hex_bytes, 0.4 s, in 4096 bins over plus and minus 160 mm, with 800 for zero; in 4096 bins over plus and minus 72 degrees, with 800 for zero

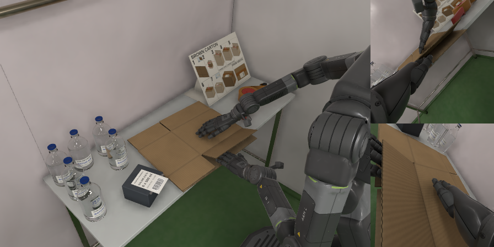R 146 952 1034, -5 100 1, -100 -5 0, 29, tips 55 104 74, 27 142 98, 4 155 100, -18 143 99, -40 123 85. L 191 958 822, -13 96 25, 44 28 -85, 29, tips 55 -104 74, 26 -142 99, 4 -153 103, -17 -143 99, -39 -123 86. Base. Camera 1705, -1 64 77, 100 2 0

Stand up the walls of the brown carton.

800800800800800800D928008008008038147F08008008008008197E98008008007B77799857B5803801AD48008008008008008008017F37F27FB7FE7F38007FF7F2800800800
